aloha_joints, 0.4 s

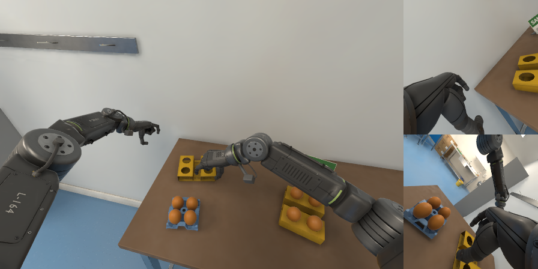R joints 65 29 -66 93 89 -54 -38, 529 31 127, 16 23 -96, 2 97 24, 36, tips 13 6 105, 13 73 106, 5 36 63, -8 34 56, -18 33 50. L joints 93 28 -139 31 9 44 114, 727 285 110, 12 -27 -96, -84 48 -24, 38, tips 12 -5 96, 13 -74 97, 5 -37 63, -8 -34 56, -18 -33 50. Torso joints 731. Base. Camera 143 10 568, 81 8 -58, 10 -100 0
[1.629, 0.486, -2.433, 0.541, 0.163, 0.768, 1.987, 0.47, 0.012, -0.005, 0.096, 0.013, -0.074, 0.097, 0.005, -0.037, 0.063, -0.008, -0.034, 0.056, -0.018, -0.033, 0.050, 1.130, 0.500, -1.161, 1.624, 1.556, -0.934, -0.668, 0.45, 0.013, 0.006, 0.105, 0.013, 0.073, 0.106, 0.005, 0.036, 0.063, -0.008, 0.034, 0.056, -0.018, 0.033, 0.050, 0.731, 0.000, 0.000, 0.000]

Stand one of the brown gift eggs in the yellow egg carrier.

[1.627, 0.486, -2.432, 0.539, 0.163, 0.768, 1.986, 0.47, 0.012, -0.005, 0.096, 0.013, -0.074, 0.097, 0.006, -0.037, 0.063, -0.008, -0.033, 0.055, -0.018, -0.033, 0.051, 1.105, 0.514, -1.188, 1.741, 1.588, -0.948, -0.955, 0.45, 0.013, 0.006, 0.105, 0.013, 0.073, 0.106, 0.005, 0.037, 0.063, -0.008, 0.034, 0.056, -0.018, 0.033, 0.050, 0.732, 0.000, 0.000, 0.000]
